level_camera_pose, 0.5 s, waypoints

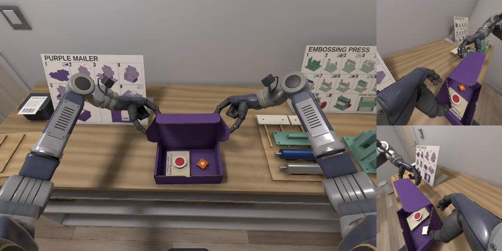R 123 482 415, -54 69 -48, -56 13 82, 59, tips 14 9 124, 24 83 126, 6 83 125, -10 40 66, -21 39 59. L -126 487 412, 54 69 -48, -55 -14 -82, 58, tips 14 -10 124, 24 -83 125, 6 -83 125, -10 -40 66, -21 -39 59. Base. Head 0 50. Camera 657, 0 77 64, 100 0 0
R531621354446569452444513582059t500500500i500500500m500500500r500500500l500500500 L469622353554569452445486418058t500500500i500500500m500500500r500500500l500500500 B500500500 E500500

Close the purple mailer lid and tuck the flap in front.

R523621353446569452444513582057t502503500m499500499r500501500l501500500 L476622353554569452445486418057t501499501
